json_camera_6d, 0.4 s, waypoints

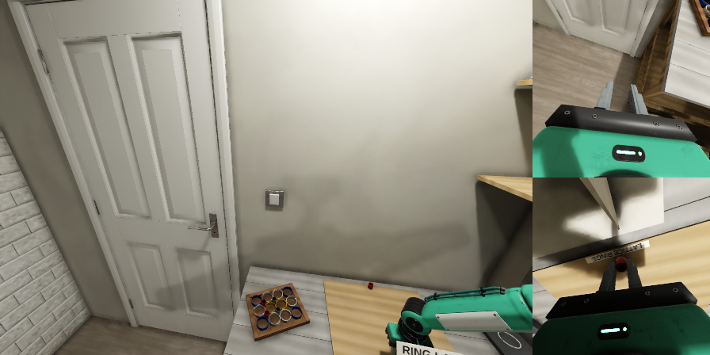R 452 604 635, 1 94 35, -96 -9 25, 20. L -330 631 427, -1 44 90, 100 1 1, 30. Base. Camera 1605, 0 -94 -35
{"right": {"position": [0.452, 0.604, 0.635], "rotation": [-0.269, 0.340, -0.901, -0.963, -0.090, 0.253], "gripper": 0.020}, "left": {"position": [-0.330, 0.631, 0.427], "rotation": [0.004, -0.897, 0.442, 1.000, 0.010, 0.010], "gripper": 0.030}, "base": [0.000, 0.000, 0.000]}

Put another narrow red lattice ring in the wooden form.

{"right": {"position": [0.398, 0.553, 0.651], "rotation": [-0.230, 0.345, -0.910, -0.973, -0.077, 0.217], "gripper": 0.000}, "left": {"position": [-0.330, 0.631, 0.426], "rotation": [0.004, -0.897, 0.441, 1.000, 0.010, 0.010], "gripper": 0.030}, "base": [0.000, 0.000, 0.000]}
